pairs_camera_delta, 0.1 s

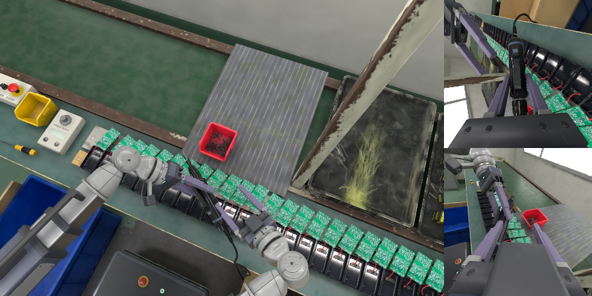R 24 133 796, -53 -52 67, 78 -61 15, 66. L -48 125 852, 79 41 46, -61 43 66, 34. Camera 987, -3 -38 -92

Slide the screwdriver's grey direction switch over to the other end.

R: position x=-15 y=-5 z=+3 rotation rx=+0.1 ry=-0.1 rz=+0.1 | L: position x=-4 y=-14 z=+0 rotation rx=+6.2 ry=+5.4 rz=+3.6 grip=-34
